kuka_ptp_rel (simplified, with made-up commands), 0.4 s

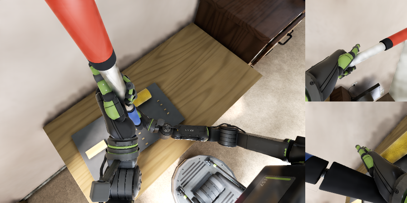R joints 43 -11 -48 59 -55 -21 171, 653 191 946, 46 89 6, 89 -46 -2, 30, tips 56 103 74, 27 143 97, 4 153 102, -18 145 98, -40 122 85. L joints 141 51 -122 102 125 17 93, 536 121 1410, 14 -92 37, -97 -20 -13, 0, tips 65 -96 79, 21 -31 69, 5 -30 58, -12 -29 51, -28 -39 66. Torso joints 362. Base. Camera 387 213 1668, 29 -25 -92, -66 -76 0

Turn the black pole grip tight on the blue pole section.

R: PTP_REL {A1 -0.17, A2 1.37, A3 -0.27, A4 1.65, A5 2.27, A6 -0.13, A7 -1.55}
R: GRIP(29.0)
R: SET_thumb({thumb_x 0.8, thumb_y 0.2, thumb_z 0.1})
L: PTP_REL {A1 -0.05, A2 0.00, A3 0.03, A4 -0.03, A5 -0.03, A6 -0.01, A7 0.01}
